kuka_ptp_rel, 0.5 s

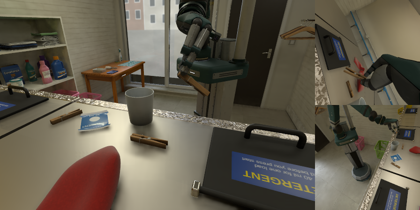R joints -52 20 108 -15 -24, 460 515 1409, 51 26 -82, 27 86 43, 0, tips 16 37 124, 16 60 125, 7 44 65. Torso joints 937. Camera 637 801 1489, -35 -84 -42, -92 40 -2

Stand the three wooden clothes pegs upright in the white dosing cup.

PTP_REL {A1 1.93, A2 -0.94, A3 1.86, A4 -8.60, A5 -37.28}
GRIP(0.0)
SET_thumb({thumb_x 1.0, thumb_y -1.9, thumb_z 0.9})
SET_index({index_x 0.0, index_y 2.2, index_z 1.1})
SET_middle({middle_x 0.0, middle_y 0.0, middle_z 1.6})
